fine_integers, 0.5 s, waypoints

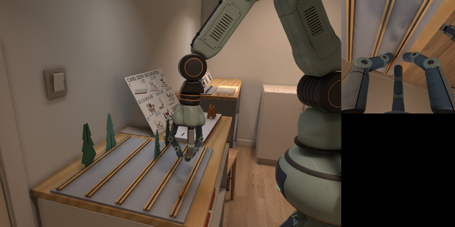R 355 190 104, 1 11 -99, -100 10 0, 21, tips 0 -18 147, 16 9 147, -16 10 147. Base. Camera 205 824 422, 29 -91 -29, -95 -30 0
35490,19025,10355,-20565,22659,1114,2093,0,-1834,14690,1596,941,14665,-1583,962,14702,0,0,0

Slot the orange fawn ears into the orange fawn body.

34345,24527,6438,-21388,21835,1370,2061,0,-1823,14688,1608,938,14661,-1579,950,14706,-7,-1,0
